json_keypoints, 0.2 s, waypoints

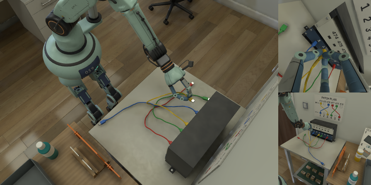R 631 134 161, 83 -7 -55, 19 -89 41, 4, tips 0 -14 145, 1 1 140, -12 7 145. Base. Camera 825 -349 1016, -38 35 -86, 74 67 -5
{"arm": {"points": [531.0, 142.8, 226.3, 628.9, 145.0, 155.9, 633.5, 123.7, 165.7], "thumb": [0.0, -14.2, 145.2], "index": [1.3, 1.0, 139.7], "middle": [-11.8, 7.3, 145.4]}, "base": [0.0, 0.0, 0.000]}

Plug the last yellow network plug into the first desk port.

{"arm": {"points": [554.2, 142.8, 221.3, 651.7, 153.7, 150.9, 658.6, 129.7, 162.1], "thumb": [0.0, 6.5, 133.2], "index": [-9.2, -4.7, 131.8], "middle": [11.3, -14.6, 125.4]}}
